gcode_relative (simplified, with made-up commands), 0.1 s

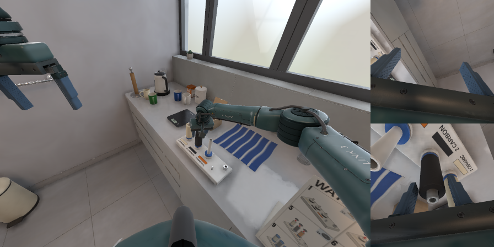R 617 -85 134, 27 3 -96, -12 99 -1, 55. L 379 316 461, 0 0 -100, 0 100 0, 110. Base. Camera 116 -1 606, 79 -1 -62, -1 -100 0

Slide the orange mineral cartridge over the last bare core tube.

T1 G91 G1 X-0.2 Y-1.9 Z11.6
